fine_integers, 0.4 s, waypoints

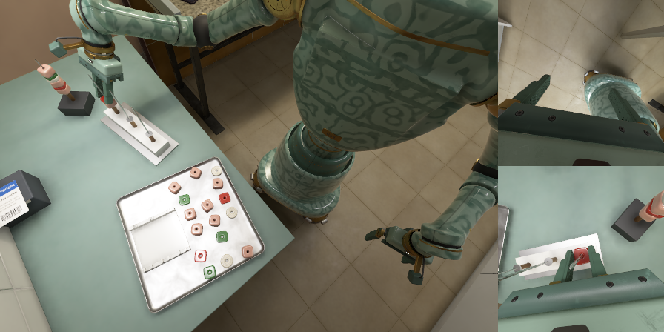R 436 -598 868, 44 -4 -90, -9 -100 0, 27. L 304 323 674, 0 0 -100, 0 -100 0, 110. Base. Camera 606 -28 1413, -37 -19 -91, -54 84 5
43598,-59843,86786,30369,-1349,7024,2719,30439,32302,67368,31408,0,0,11000,0,0,0

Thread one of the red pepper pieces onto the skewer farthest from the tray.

43645,-59842,86738,30396,-1364,6907,3818,30569,32262,67350,31414,-1,-9,11000,3,2,2
